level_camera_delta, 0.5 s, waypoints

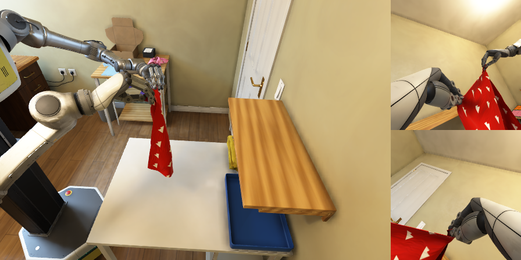R -124 322 515, 73 57 38, 50 -82 27, 0, tips 18 47 134, 26 54 136, 6 52 136, -11 47 129. L -153 449 789, 39 47 -79, -51 82 24, 0, tips 18 -50 134, 27 -58 137, 8 -54 137, -11 -52 131. Base. Camera 1697, 2 65 76, 100 -4 0

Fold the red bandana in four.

R503522481497495505500t505536478i492475487m499487492r500500500 L520486504526484500500t505462477i493526487m497515491r500499500 B500500500
